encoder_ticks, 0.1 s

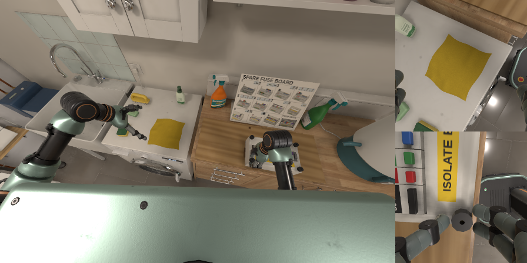R joints -14 14 124 14 -109 -168, 331 -275 98, 0 1 -100, -100 6 0, 26, tips 0 -22 145, 12 21 146, -12 21 146. L joints -3 51 130 61 -84 49, 439 270 257, 35 -32 -88, -92 -32 -25, 126, tips 0 75 145, 12 -74 147, -12 -74 147. Torso joints 926. Base. Camera 118 3 760, 49 1 -87, 3 -100 0
1889,2202,3460,2210,807,132,26,0,-22,145,12,21,146,-12,21,146,2017,2626,3532,2746,1094,2609,126,0,75,145,12,-74,147,-12,-74,147,926,0,0,2048

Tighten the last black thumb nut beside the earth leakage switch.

1891,2203,3459,2211,806,155,16,0,-18,145,12,17,146,-12,17,146,2017,2626,3531,2746,1094,2609,126,0,75,145,12,-74,147,-12,-74,147,926,0,0,2048
